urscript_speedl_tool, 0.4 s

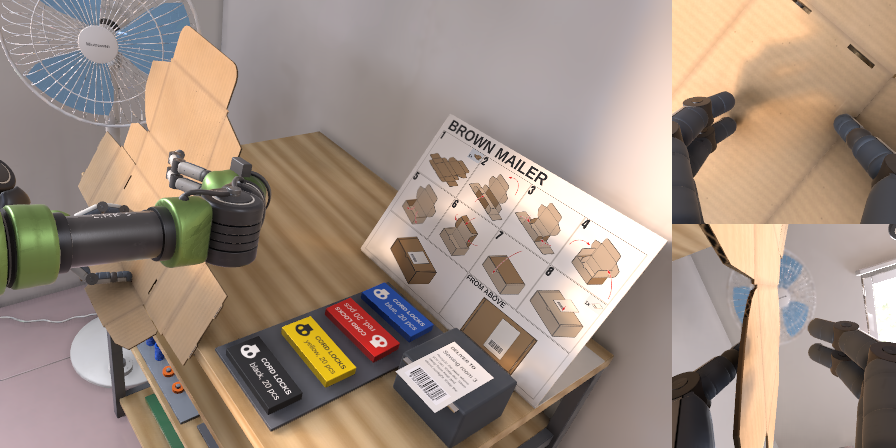R -141 442 768, -60 15 79, -80 -21 -57, 39, tips 0 -28 144, 12 28 146, -12 28 146. L -261 632 792, 95 19 27, 4 75 -66, 82, tips 0 51 146, 12 -48 147, -12 -48 146. Base. Camera 1433, 9 56 83, 99 -15 0

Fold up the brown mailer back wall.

speedl(in_tool([0.069, -0.053, 0.013, 0.08, 0.02, -0.30]), a=5) # right
rq_move(236) # right
set_thumb([0.000, 0.058, -0.020]) # right
set_index([0.000, -0.044, -0.010]) # right
set_middle([0.000, -0.043, -0.010]) # right
speedl(in_tool([-0.010, -0.009, 0.014, -0.73, -0.23, -0.46]), a=5) # left
rq_move(92) # left
set_thumb([0.000, -0.005, 0.000]) # left
set_index([0.000, 0.000, 0.000]) # left
set_middle([0.000, 0.000, 0.000]) # left
set_base([0.000, 0.000, 0.000])
